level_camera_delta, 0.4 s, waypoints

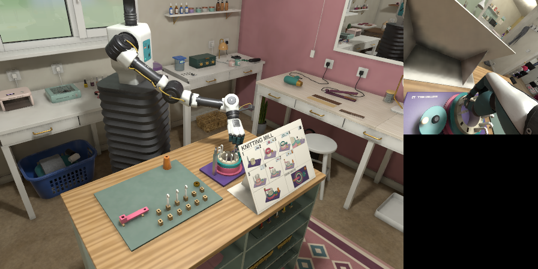R 195 739 1150, 1 100 -9, 19 -9 -98, 0, tips 16 38 124, 17 53 126, 7 45 63, -11 43 56, -22 42 51. Base. Camera 1672, 1 51 86, 100 -2 0

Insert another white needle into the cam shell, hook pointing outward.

R500505501500500500500t502508498i501491497m500500500r500500500l500500500 B500500500
